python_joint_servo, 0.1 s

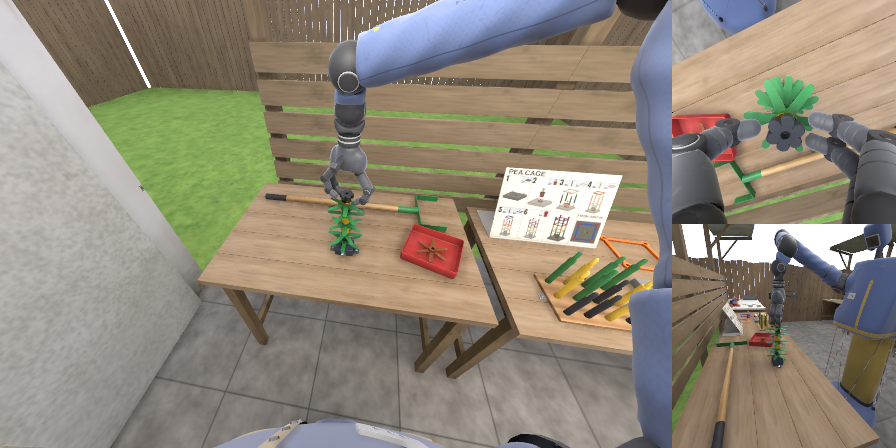R joints 122 20 -117 107 -67 25 118, 720 -24 258, -1 0 -100, 55 83 -1, 56, tips 0 -40 164, 15 39 166, -15 38 166. Torso joints 628. Base. Head 1 43. Camera 140 -2 689, 73 2 -69, 2 -100 0
arm.servo_j([2.132, 0.349, -2.041, 1.859, -1.177, 0.431, 2.054])
arm.gripper.move(0.056)
arm.move_thumb(0.000, -0.040, 0.164)
arm.move_index(0.015, 0.039, 0.166)
arm.move_middle(-0.015, 0.038, 0.166)
torso.move(0.628)
base.move(0.000, 0.000, 0.000)
head.move(0.022, 0.750)

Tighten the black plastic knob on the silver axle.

arm.servo_j([2.166, 0.334, -2.087, 1.864, -1.129, 0.449, 1.629])
head.move(0.020, 0.751)
